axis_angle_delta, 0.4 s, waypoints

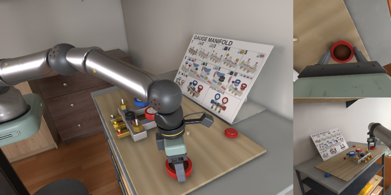R 542 -551 25, 11 -5 -99, -43 -90 0, 73. Camera 349 -864 439, 32 83 -46, 91 -41 -11

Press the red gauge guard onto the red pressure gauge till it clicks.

position: 1.9 12.8 6.7; rotation: 0.43 0.89 0.15 0.1; gripper: 6.3
